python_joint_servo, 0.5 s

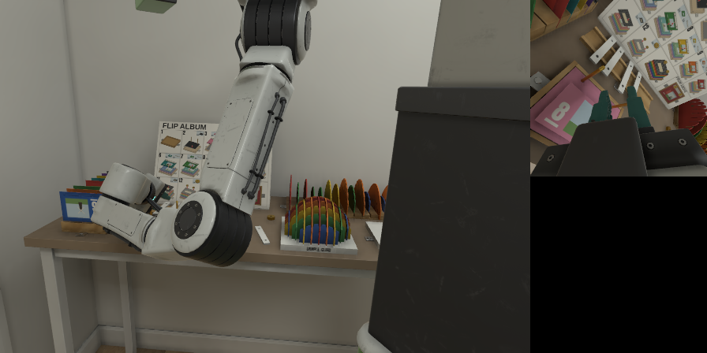R joints -135 37 116 102 -90 -54 11, 687 144 59, 72 -49 -49, 9 -63 77, 26. Torso joints 489. Base. Camera -217 330 372, 84 -49 -25, -49 -87 4
arm.servo_j([-2.355, 0.638, 2.017, 1.786, -1.565, -0.949, 0.193])
arm.gripper.move(0.026)
torso.move(0.489)
base.move(0.000, 0.000, 0.000)

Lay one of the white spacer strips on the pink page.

arm.servo_j([-1.716, 0.715, 1.641, 1.943, -0.982, -1.275, -0.173])
